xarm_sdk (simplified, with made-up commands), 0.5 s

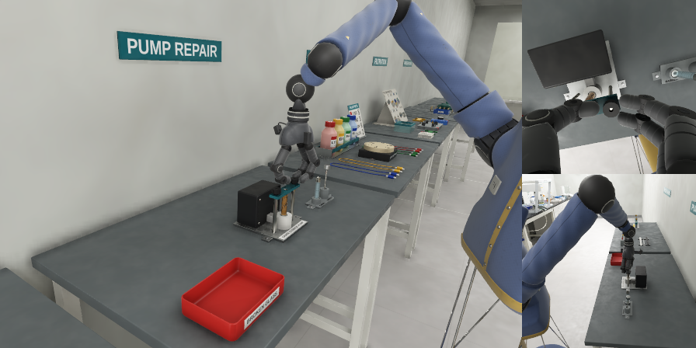R 700 -14 952, 0 1 -100, -64 -77 -1, 28, tips 0 -26 159, 15 24 160, -15 24 160. Camera 623 958 1289, 17 -94 -31, -98 -19 4
arm.set_servo_cartesian([700.1, -13.6, 952.0, -179.5, 0.4, -39.7])
arm.set_gripper_position(155)
arm.move_thumb(0.0, -26.0, 158.8)
arm.move_index(15.2, 24.3, 159.9)
arm.move_middle(-15.2, 24.3, 160.1)

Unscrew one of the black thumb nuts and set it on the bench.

arm.set_servo_cartesian([700.6, -15.9, 951.2, -180.2, 0.3, -98.0])
arm.set_gripper_position(154)
arm.move_thumb(0.0, -26.6, 158.2)
arm.move_index(15.2, 24.6, 160.6)
arm.move_middle(-15.2, 24.5, 160.2)
